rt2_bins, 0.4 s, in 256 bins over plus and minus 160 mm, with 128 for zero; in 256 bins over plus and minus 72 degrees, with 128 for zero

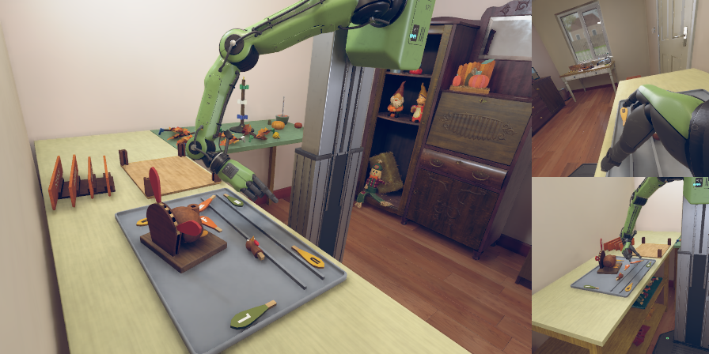R 6 -390 132, 24 70 -67, 97 -22 12, 72, tips 15 -12 123, 15 106 124, 6 44 74, -10 40 66. Base. Camera 621 -870 495, -73 57 -37, 59 80 6

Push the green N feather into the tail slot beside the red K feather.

0 55 135 112 102 122 130 65 128 128 128 128 128 128 128 128 128 128 128 128 128 128 128
